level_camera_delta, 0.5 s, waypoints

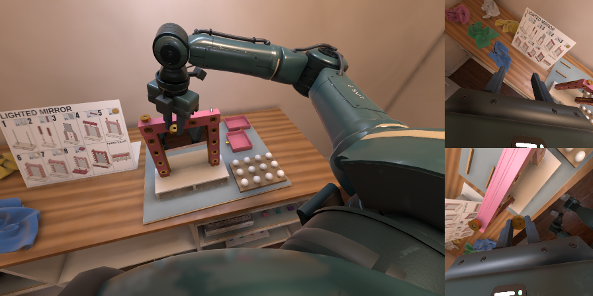R -132 292 383, -19 98 11, 89 22 -41, 25. L -470 119 115, -45 71 54, 77 0 64, 54. Base. Head -35 44. Camera 610, 0 70 72, 100 0 0

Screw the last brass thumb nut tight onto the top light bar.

R579454569519422496475 B500500500
